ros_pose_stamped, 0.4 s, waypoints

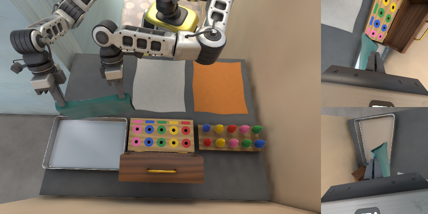R 644 -122 1002, 39 27 -88, -73 -50 -47, 3. L 527 49 1002, 39 27 -88, 73 50 47, 3. Base. Camera 719 278 1561, -34 -14 -93, -42 91 2
right_pose: {position: {x: 0.6435, y: -0.1221, z: 1.0020}, orientation: {x: -0.858, y: 0.452, z: -0.113, w: 0.215}}
right_gripper: {position: 0.0025}
left_pose: {position: {x: 0.5266, y: 0.0486, z: 1.0022}, orientation: {x: 0.451, y: 0.859, z: 0.215, w: 0.112}}
left_gripper: {position: 0.0025}
base: {forward: 0.0000, left: 0.0000, turn_left: 0.000}

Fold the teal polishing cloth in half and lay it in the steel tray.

right_pose: {position: {x: 0.6434, y: -0.1226, z: 1.0016}, orientation: {x: -0.858, y: 0.452, z: -0.111, w: 0.214}}
right_gripper: {position: 0.0053}
left_pose: {position: {x: 0.5264, y: 0.0485, z: 1.0019}, orientation: {x: 0.451, y: 0.859, z: 0.215, w: 0.111}}
left_gripper: {position: 0.0054}
base: {forward: 0.0003, left: -0.0001, turn_left: 0.000}
